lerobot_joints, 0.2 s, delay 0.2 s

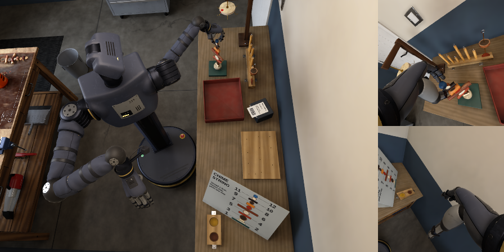R joints 93 31 -67 116 -115 105 -104, 497 -74 1363, 0 0 -100, 100 0 0, 96, tips 15 -12 123, 21 106 124, 4 106 125, -13 107 122, -28 104 102. L joints -40 2 117 97 48 -78 -15, -227 631 1095, 0 0 -100, 1 -100 0, 28, tips 16 -25 124, 24 -68 126, 6 -68 125, -10 -40 66, -22 -39 60. Torso joints 923. Camera 783 125 2424, -39 7 -92, 43 90 -12
{"right_j1.pos": 92.8, "right_j2.pos": 30.7, "right_j3.pos": -67.3, "right_j4.pos": 115.8, "right_j5.pos": -115.3, "right_j6.pos": 105.1, "right_j7.pos": -104.2, "right_grip.pos": 100, "right_thumb_x.pos": 14.9, "right_thumb_y.pos": -12.0, "right_thumb_z.pos": 123.1, "right_index_x.pos": 21.1, "right_index_y.pos": 105.6, "right_index_z.pos": 124.2, "right_middle_x.pos": 3.9, "right_middle_y.pos": 106.2, "right_middle_z.pos": 125.3, "right_ring_x.pos": -12.5, "right_ring_y.pos": 106.7, "right_ring_z.pos": 121.6, "right_little_x.pos": -28.1, "right_little_y.pos": 104.4, "right_little_z.pos": 102.2, "left_j1.pos": -40.1, "left_j2.pos": 1.6, "left_j3.pos": 117.4, "left_j4.pos": 97.2, "left_j5.pos": 47.5, "left_j6.pos": -78.4, "left_j7.pos": -14.6, "left_grip.pos": 29, "left_thumb_x.pos": 15.6, "left_thumb_y.pos": -25.1, "left_thumb_z.pos": 124.0, "left_index_x.pos": 24.1, "left_index_y.pos": -68.3, "left_index_z.pos": 125.6, "left_middle_x.pos": 5.8, "left_middle_y.pos": -68.4, "left_middle_z.pos": 124.8, "left_ring_x.pos": -9.9, "left_ring_y.pos": -40.0, "left_ring_z.pos": 66.0, "left_little_x.pos": -21.5, "left_little_y.pos": -39.5, "left_little_z.pos": 59.7, "t1.pos": 923.1}

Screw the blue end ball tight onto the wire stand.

{"right_j1.pos": 92.8, "right_j2.pos": 30.7, "right_j3.pos": -67.3, "right_j4.pos": 115.8, "right_j5.pos": -115.3, "right_j6.pos": 105.1, "right_j7.pos": -104.2, "right_grip.pos": 100, "right_thumb_x.pos": 14.9, "right_thumb_y.pos": -12.0, "right_thumb_z.pos": 123.1, "right_index_x.pos": 21.1, "right_index_y.pos": 105.6, "right_index_z.pos": 124.2, "right_middle_x.pos": 3.9, "right_middle_y.pos": 106.2, "right_middle_z.pos": 125.3, "right_ring_x.pos": -12.6, "right_ring_y.pos": 106.7, "right_ring_z.pos": 121.6, "right_little_x.pos": -28.2, "right_little_y.pos": 104.3, "right_little_z.pos": 102.2, "left_j1.pos": -40.1, "left_j2.pos": 1.7, "left_j3.pos": 117.4, "left_j4.pos": 97.1, "left_j5.pos": 47.6, "left_j6.pos": -78.4, "left_j7.pos": -14.8, "left_grip.pos": 20, "left_thumb_x.pos": 14.9, "left_thumb_y.pos": -29.3, "left_thumb_z.pos": 124.6, "left_index_x.pos": 24.1, "left_index_y.pos": -61.7, "left_index_z.pos": 125.7, "left_middle_x.pos": 6.4, "left_middle_y.pos": -63.6, "left_middle_z.pos": 125.5, "left_ring_x.pos": -9.9, "left_ring_y.pos": -40.5, "left_ring_z.pos": 65.4, "left_little_x.pos": -21.3, "left_little_y.pos": -39.5, "left_little_z.pos": 59.7, "t1.pos": 923.1}
